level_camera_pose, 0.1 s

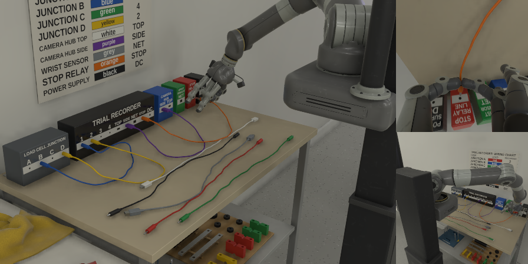R 61 714 1961, -39 92 8, -58 -18 -80, 0, tips 0 -15 158, 30 94 177, 0 8 161, -30 94 177. Base. Camera 761, 1 40 92, 100 -3 0
R515678740461592508442482420000t500500500i500500500m500500500r500500500 B500500500

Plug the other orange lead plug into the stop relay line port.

R515678741461592508442482420000t500505497m500492495
